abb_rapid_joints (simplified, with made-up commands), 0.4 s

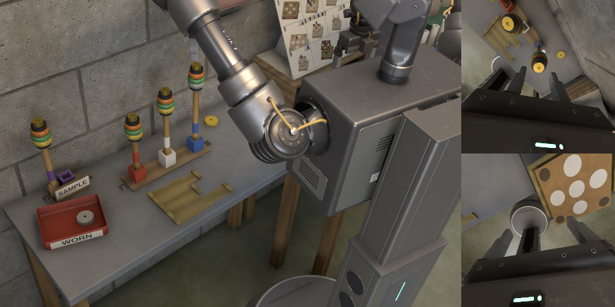R joints 144 26 -126 140 -49 25 -162, 358 -200 1045, 0 0 -100, 0 -100 0, 110. L joints 132 19 -126 93 -69 38 29, 551 207 1092, 0 1 -100, 78 -63 0, 46. Torso joints 690. Base. Camera -554 767 1850, 62 -39 -68, -49 -87 6
T_ROB_R: MoveAbsJ [143.9,26.1,-125.9,139.9,-49.2,25.1,-162.5], v10, fine, tool0;
T_ROB_R: g_MoveTo 110.0;
T_ROB_L: MoveAbsJ [132.3,19.1,-125.8,92.7,-69.0,38.2,28.9], v10, fine, tool0;
T_ROB_L: g_MoveTo 46.3;
Set_torso [690.4];
Set_base [0.0,0.0,0.0];

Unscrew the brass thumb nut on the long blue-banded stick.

T_ROB_R: MoveAbsJ [143.9,26.2,-125.9,140.0,-49.2,25.1,-162.5], v10, fine, tool0;
T_ROB_L: MoveAbsJ [132.1,18.8,-125.6,92.5,-68.8,38.2,28.5], v10, fine, tool0;
Set_base [0.1,0.0,0.0];
